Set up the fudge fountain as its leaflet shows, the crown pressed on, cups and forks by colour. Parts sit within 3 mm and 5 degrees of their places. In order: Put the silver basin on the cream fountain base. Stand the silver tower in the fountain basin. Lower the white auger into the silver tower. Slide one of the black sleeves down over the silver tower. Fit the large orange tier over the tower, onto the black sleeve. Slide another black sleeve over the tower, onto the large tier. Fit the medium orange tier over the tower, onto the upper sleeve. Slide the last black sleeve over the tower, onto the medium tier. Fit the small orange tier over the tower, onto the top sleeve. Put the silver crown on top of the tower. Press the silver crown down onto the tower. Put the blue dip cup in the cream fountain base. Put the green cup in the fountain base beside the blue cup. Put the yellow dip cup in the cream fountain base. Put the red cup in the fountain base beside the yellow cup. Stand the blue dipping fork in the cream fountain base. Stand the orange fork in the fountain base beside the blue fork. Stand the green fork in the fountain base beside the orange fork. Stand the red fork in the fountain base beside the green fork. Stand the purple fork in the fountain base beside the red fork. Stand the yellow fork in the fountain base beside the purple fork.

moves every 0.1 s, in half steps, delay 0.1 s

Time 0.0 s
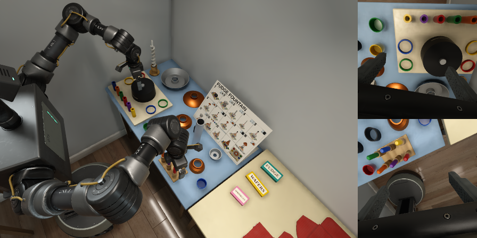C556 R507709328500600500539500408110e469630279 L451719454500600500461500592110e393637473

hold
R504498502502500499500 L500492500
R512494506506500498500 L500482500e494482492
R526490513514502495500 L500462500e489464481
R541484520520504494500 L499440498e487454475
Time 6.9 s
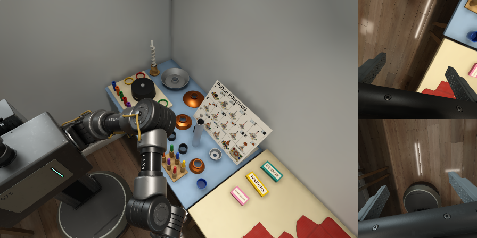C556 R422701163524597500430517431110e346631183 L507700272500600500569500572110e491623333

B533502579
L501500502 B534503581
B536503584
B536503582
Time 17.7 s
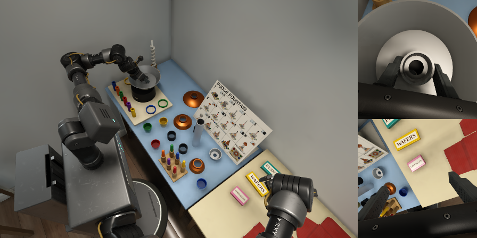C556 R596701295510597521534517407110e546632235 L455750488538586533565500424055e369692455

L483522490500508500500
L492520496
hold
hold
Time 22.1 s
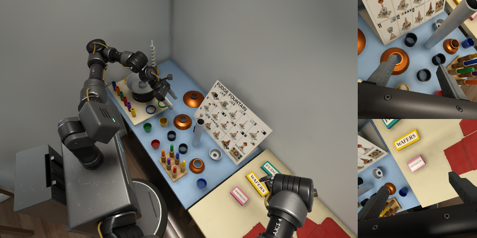C556 R596701295510597521534517407110e546631234 L509727420564570469469487406074e411680470

L583490416499528474500
L581492417500526471500
L574494424499524474500
L562498438500520478500
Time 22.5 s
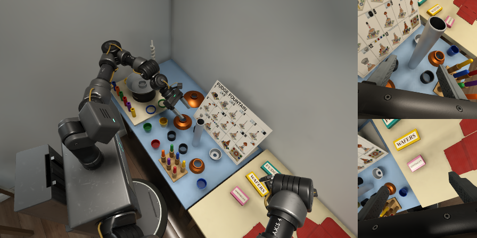C556 R596701295510597522534517407110e546631234 L525725402568558455449494414074e429684470

L547502455500514483500
L531504471501508487500
L517504486499504491500
L507502495499502496500
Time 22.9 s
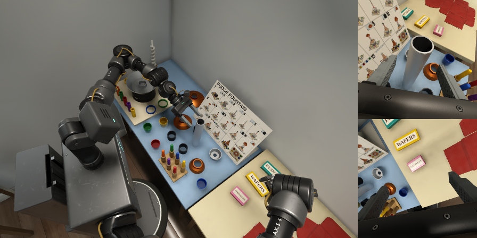C556 R596701295510597521534517407110e546631235 L534726394569551449441500420074e437687468

hold
hold
L510506493
L520514484
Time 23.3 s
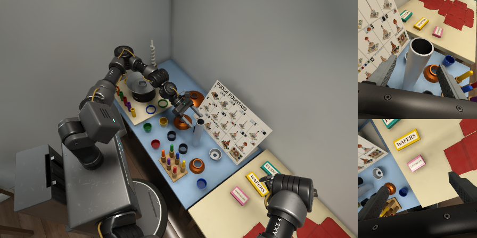C556 R596701295510597522534517407110e546631235 L535726393570550448440500420074e438688468

L533524474e545506491
L538528471e551510486
L532522476
L520514484
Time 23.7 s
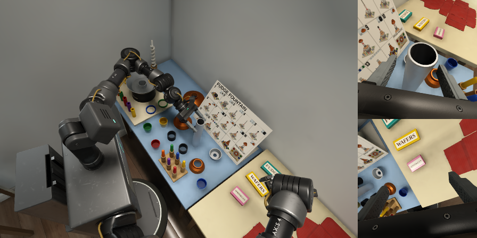C556 R596701295510597522534517407110e546631235 L542731388569550448440500420074e447690466

L507506493
hold
hold
L500500500500500500460
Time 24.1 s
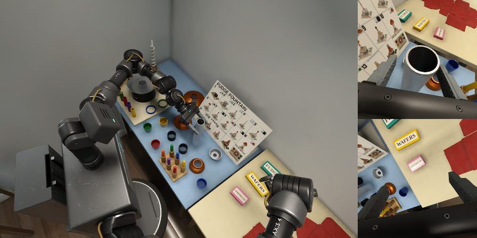C556 R596701295510597521534517407110e546631235 L543732387570550448440500420074e448691465

hold
hold
hold
hold
hold
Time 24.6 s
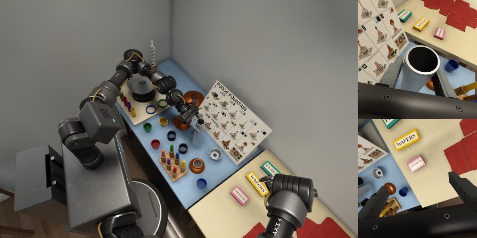C556 R596701295510597522534517407110e546631235 L543732387570550448440500420043e448691465

hold
hold
L500490500
L499474503
L500448510
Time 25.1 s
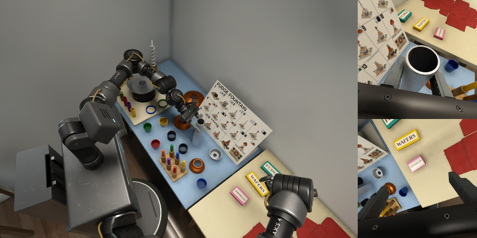C556 R596701295510597521534517407110e546631235 L543730387569550448440500420043e448690465

L499428520
L496414537
L495412552
L496414564
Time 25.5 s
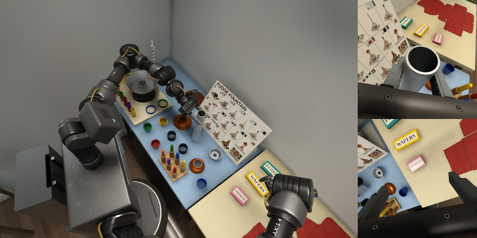C556 R596701295510597522534517407110e546631235 L542714394569550448440500420043e443681467

L495420569
L495422574
L495422577
L495426574e470466502
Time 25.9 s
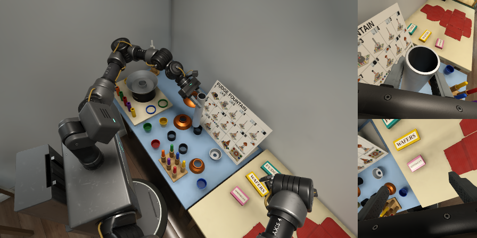C556 R596701295510597522534517407110e546631235 L541699409569550448440500420043e436675468

L494430572
L494442562
L496454551
L498468536
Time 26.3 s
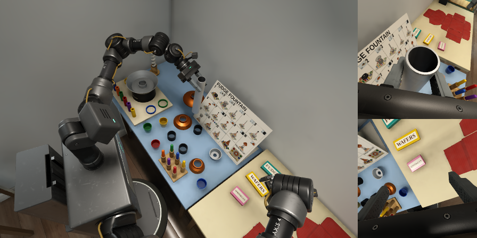C556 R596701295510597522534517407110e545631235 L540687422569550448440500420043e432670468

L500478522
hold
L498496501
hold
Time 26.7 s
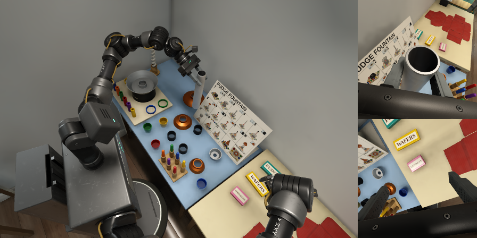C556 R596701295510597522534517407110e545631235 L540684424569550448440500420043e431669468

hold
L500498500
B500500503
B500500513
B500500528
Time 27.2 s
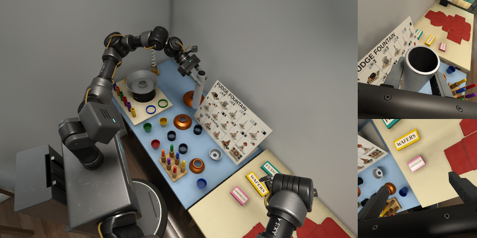C556 R596701296510597522534517408110e546631236 L539684425570550449441500420043e429668468

R498498504 L497500502 B500500542
R497498507 L495500506 B500500554
B500500562
B500500568
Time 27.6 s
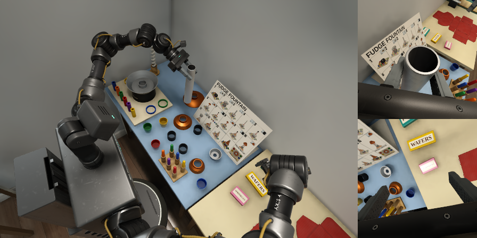C556 R596701320506597523547517413110e556631256 L522684440576550459452500412043e404669467

B500500572
R500498500 B500500573
R498498501 L497498499 B500500571
B500500565
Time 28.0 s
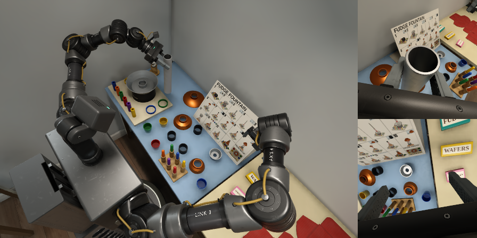C556 R590701356501597524564517425110e564631285 L491684457583550476472500404043e370669458

B500500557
B500500546
R504500495 L504498495 B500500535
B500500521
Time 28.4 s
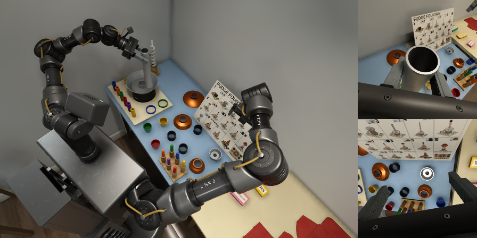C556 R579701382498597523576517437110e566631306 L466684465586550490488500401043e349669448

R502500496 L503498498
R502500496 L506498498
hold
R501500497
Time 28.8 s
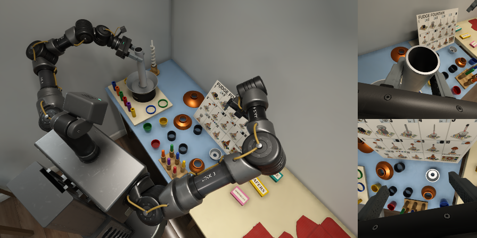C556 R578701385497597523577517439110e567631307 L463684466586550492491500400043e348669447

hold
hold
hold
R502500499
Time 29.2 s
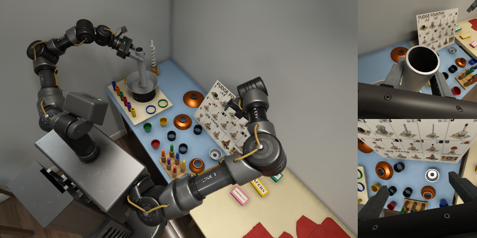C556 R578701385497597523577517439110e567631307 L463684466586550492491500400043e348669447

hold
hold
hold
L494498512
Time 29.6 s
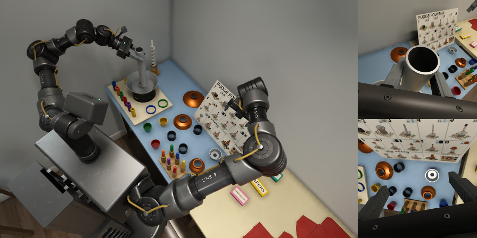C556 R578701385497597523577517438110e567631307 L463684466586550492491500400043e348669447

L488500525
L480512548500502500500
L473530567
L474544574500502500500
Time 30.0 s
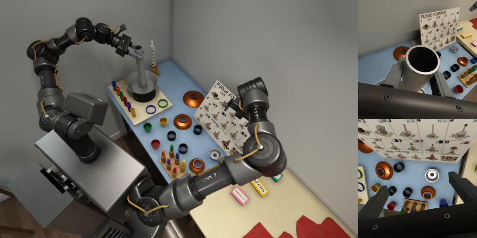C556 R578701384497597523577517439110e567631307 L460687475586550491489500401043e348669447

L478552566500502500500
L486548546
L492540527
L495528511
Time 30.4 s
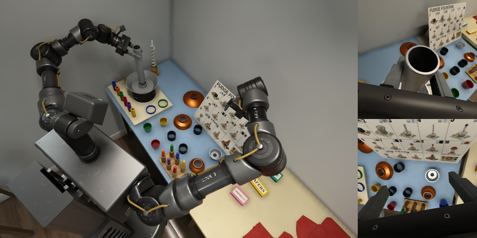C556 R578701385497597523577517439110e567631307 L456696485586550490488500401043e349673448

L498520501
hold
L500502500
hold
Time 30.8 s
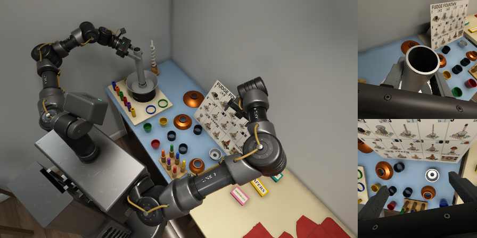C556 R578701385497597523577517439110e567631307 L456699486586550490489500401043e349674448

hold
L501502497
L502508496
L502514496
L502518499
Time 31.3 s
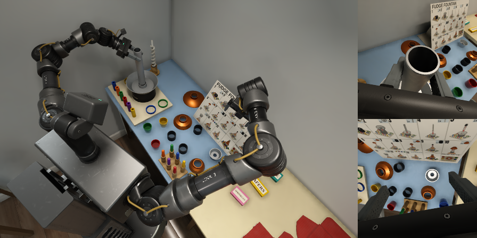C556 R578701385497597523577517439110e567631307 L457701485586550490489500401043e349675448

L500524500
L499528498
L499524498
L500514500
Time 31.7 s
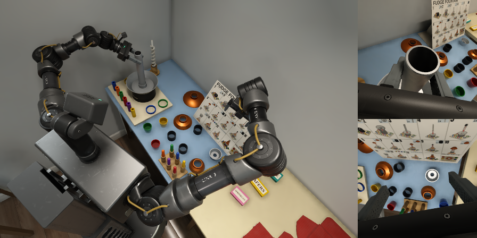C556 R578701385497597523577517439110e567631307 L457706485586550490489500401043e349677448

L500506500
hold
hold
L499500498500500500515
hold
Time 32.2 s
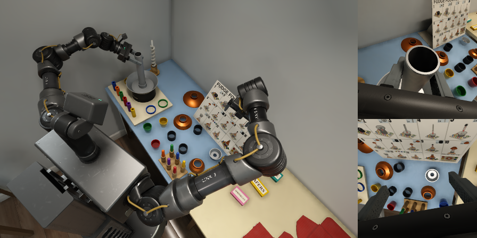C556 R578701385497597523577517439110e567631307 L457707485586550490489500401043e349677448

hold
L500500500
L496496501
L487490502
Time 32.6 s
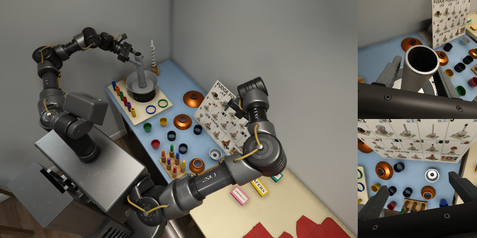C556 R578701385497597523577517439110e567631307 L456707485586550490489500401058e348677448

L471478503
L455464505
L449448506
L457432505
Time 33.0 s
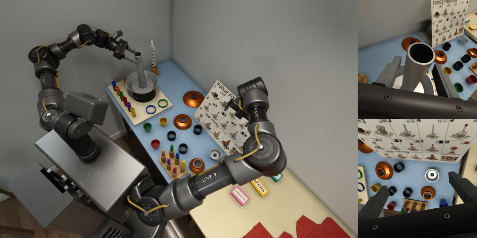C556 R578701385497597523577517439110e567631307 L448700486586550490489500401058e344675446

L472424502500502500500
L488428501
L498444501
L503462501
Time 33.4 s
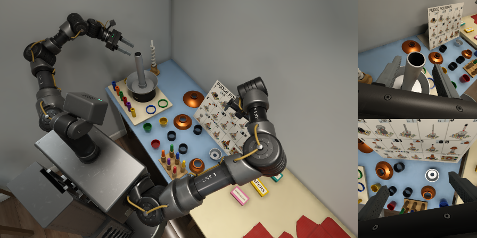C556 R578701385497597523577517439110e567631307 L445686487586550490488500401058e345669446

L504480499
L502492499
hold
hold
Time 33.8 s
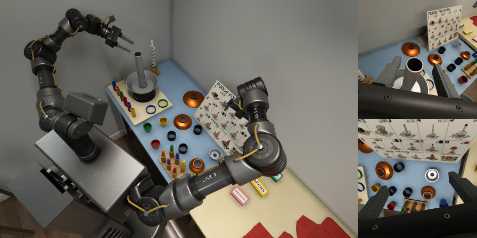C556 R578701385497597523577517439110e567631307 L445684487586550490488500401058e346668446

hold
R500496500 L500496500e496492498
R500486500e500486500 L500486500e498480497
R500472500e500472500 L500472500e499468498
R499458498e500460500 L499458498e500460500
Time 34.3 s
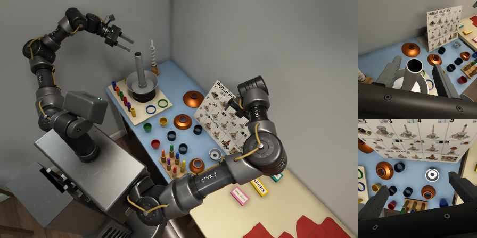C556 R578698385497597523577517439110e566629307 L445681487586550490488500401058e345664446

R499448498e497452499 L499448498e503452501
R500444500e497450499 L500444500e503450501
R500446500e498452501 L502446499e503450501
R500454500e500454500 L502454499e500454500
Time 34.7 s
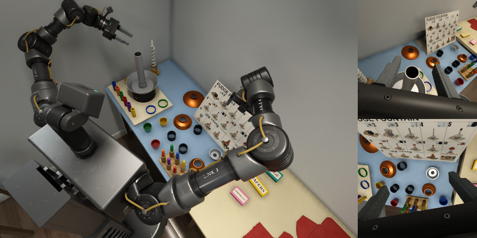C556 R578687385497597524577517439110e566619307 L445670487586550490488500401058e346654446

R502458499e500456500 L500458500e500456500
R502458499e500456500 L500458500e500456500
R500456500e500456500 L500456500e500456500
R499456498e500456500 L499456498e500456500
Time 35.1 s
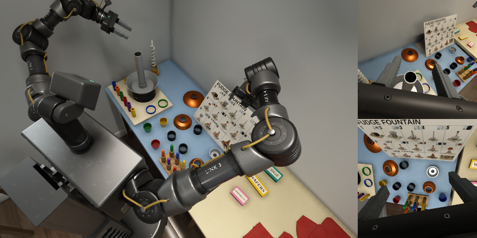C556 R578678385497597523577517439110e566610307 L445661487586550490488500401058e346645446

R499458498e502458499 L499458498e500458500
R500456500e502456499 L500456500e500456500
R500460500e503456501 L500460500e500456500
R500472500e504466499 L500472500e497464499
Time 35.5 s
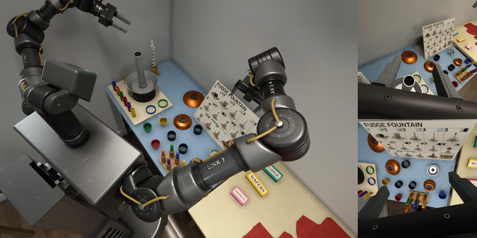C556 R578669385497597523577517439110e566601307 L445653487586550490488500401058e346636446

Re504484499 L500486500
R500496500 L500496500
hold
hold
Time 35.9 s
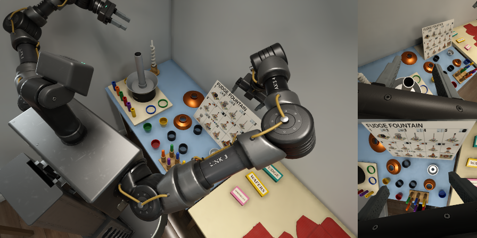C556 R578668385497597523577517438110e567599307 L445651487586550490488500401058e345634446

hold
hold
L502490503499496503488
L504488512497492507500
L509504530495486511500
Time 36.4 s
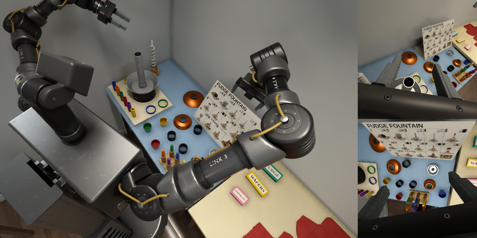C556 R578668385497597523577517439110e567599307 L445650487586551491489500401058e346632446

L516530547495480513500
L519554560493474517500
L521568566494468519500
L519574567494464519500
